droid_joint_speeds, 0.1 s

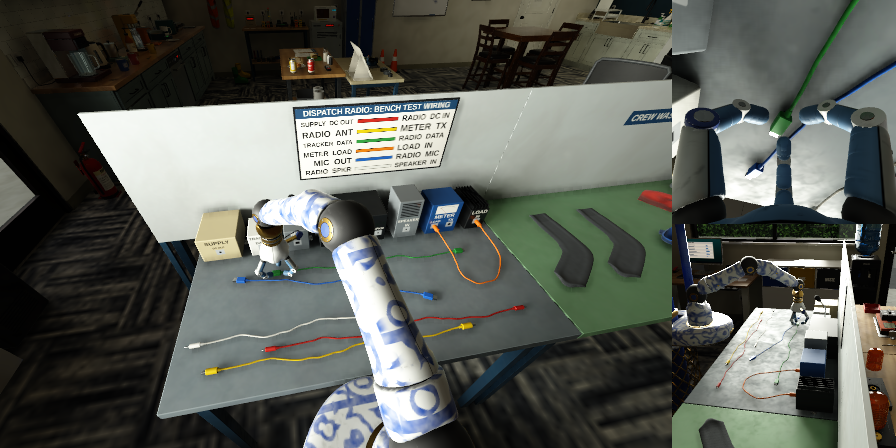R joints -9 57 25 70 -24 57 -142, 600 227 12, 1 2 -100, -100 2 -1, 38, tips 0 -27 133, 23 13 133, -23 13 133. Torso joints 541. Base. Head -10 42. Camera 23 137 722, 73 -13 -67, -17 -99 0

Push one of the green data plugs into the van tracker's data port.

[0.00, -0.02, 0.01, 0.00, 0.01, 0.02, 0.00, 0.72, 0.000, 0.000, 0.000, 0.000, 0.000, 0.000, 0.000, 0.000, 0.000, 0.000, 0.000, 0.000, 0.00, 0.00, 0.00]
